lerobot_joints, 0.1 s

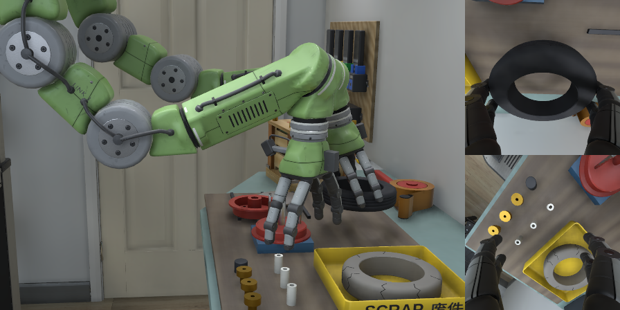R joints 1 -1 34 82 118 151 72, 494 -206 119, 0 1 -100, 72 70 1, 126, tips 19 -73 147, 18 74 146, -18 74 146, -18 -73 146. L joints -16 23 27 49 24 -97 -45, 668 50 105, 32 0 -95, 1 100 0, 126, tips 19 82 141, 18 -81 141, -18 -82 142, -18 83 141. Torso joints 824. Base. Camera 275 -1089 442, 11 97 -22, 99 -11 1
{"right_j1.pos": 1.5, "right_j2.pos": -1.3, "right_j3.pos": 33.7, "right_j4.pos": 81.8, "right_j5.pos": 117.6, "right_j6.pos": 151.4, "right_j7.pos": 71.7, "right_grip.pos": 100, "right_thumb_x.pos": 18.6, "right_thumb_y.pos": -72.9, "right_thumb_z.pos": 146.6, "right_index_x.pos": 18.4, "right_index_y.pos": 74.0, "right_index_z.pos": 145.7, "right_middle_x.pos": -18.4, "right_middle_y.pos": 73.8, "right_middle_z.pos": 145.9, "right_ring_x.pos": -18.4, "right_ring_y.pos": -73.2, "right_ring_z.pos": 146.0, "left_j1.pos": -16.3, "left_j2.pos": 22.9, "left_j3.pos": 26.9, "left_j4.pos": 49.0, "left_j5.pos": 24.2, "left_j6.pos": -96.7, "left_j7.pos": -44.8, "left_grip.pos": 100, "left_thumb_x.pos": 18.6, "left_thumb_y.pos": 82.1, "left_thumb_z.pos": 141.1, "left_index_x.pos": 18.4, "left_index_y.pos": -81.3, "left_index_z.pos": 141.0, "left_middle_x.pos": -18.4, "left_middle_y.pos": -82.3, "left_middle_z.pos": 141.7, "left_ring_x.pos": -18.4, "left_ring_y.pos": 83.0, "left_ring_z.pos": 141.0, "t1.pos": 824.1, "forward.pos": 0.0, "left.pos": 0.0, "turn_left.pos": 0.0}

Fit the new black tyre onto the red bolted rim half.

{"right_j1.pos": 1.5, "right_j2.pos": -1.2, "right_j3.pos": 33.5, "right_j4.pos": 81.8, "right_j5.pos": 117.7, "right_j6.pos": 151.2, "right_j7.pos": 71.8, "right_grip.pos": 92, "right_thumb_x.pos": 18.6, "right_thumb_y.pos": -67.9, "right_thumb_z.pos": 146.6, "right_index_x.pos": 18.4, "right_index_y.pos": 63.0, "right_index_z.pos": 146.7, "right_middle_x.pos": -18.4, "right_middle_y.pos": 62.8, "right_middle_z.pos": 146.9, "right_ring_x.pos": -18.4, "right_ring_y.pos": -62.2, "right_ring_z.pos": 147.0, "left_j1.pos": -19.5, "left_j2.pos": 11.4, "left_j3.pos": 37.2, "left_j4.pos": 58.2, "left_j5.pos": 28.6, "left_j6.pos": -108.2, "left_j7.pos": -37.2, "left_grip.pos": 100, "left_thumb_x.pos": 17.0, "left_thumb_y.pos": 45.0, "left_thumb_z.pos": 150.1, "left_index_x.pos": 19.4, "left_index_y.pos": -27.3, "left_index_z.pos": 150.0, "left_middle_x.pos": -17.4, "left_middle_y.pos": -23.3, "left_middle_z.pos": 149.6, "left_ring_x.pos": -17.4, "left_ring_y.pos": 26.1, "left_ring_z.pos": 149.9, "t1.pos": 824.3, "forward.pos": 0.0, "left.pos": 0.1, "turn_left.pos": 0.0}
